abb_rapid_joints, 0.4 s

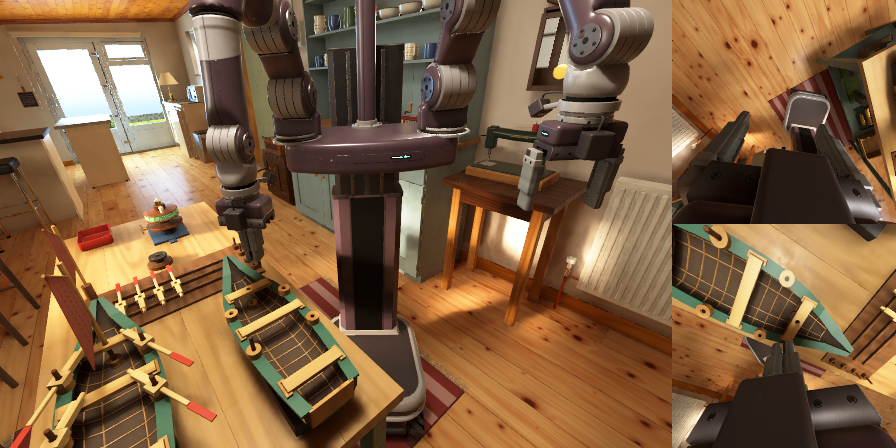R joints 11 29 22 119 -2 11 2, 359 -250 192, -1 0 -100, -20 -98 1, 6. L joints 16 18 16 109 0 37 -16, 405 287 309, 0 0 -100, 0 -100 0, 94. Torso joints 817. Base. Camera 872 -42 519, -89 -7 -46, -4 100 -6
T_ROB_R: MoveAbsJ [11.5,29.5,21.9,118.6,-1.5,10.5,1.8], vmax, fine, tool0;
T_ROB_R: g_MoveTo 5.8;
T_ROB_L: MoveAbsJ [16.0,18.1,16.1,109.1,-0.1,36.8,-16.0], vmax, fine, tool0;
T_ROB_L: g_MoveTo 94.0;
Set_torso [817.4];
Set_base [0.0,0.0,0.0];

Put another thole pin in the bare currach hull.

T_ROB_R: MoveAbsJ [-3.6,36.6,17.3,106.3,-0.4,19.7,0.7], vmax, fine, tool0;
T_ROB_R: g_MoveTo 6.2;
T_ROB_L: MoveAbsJ [16.1,18.0,16.0,109.1,0.0,36.8,-16.1], vmax, fine, tool0;
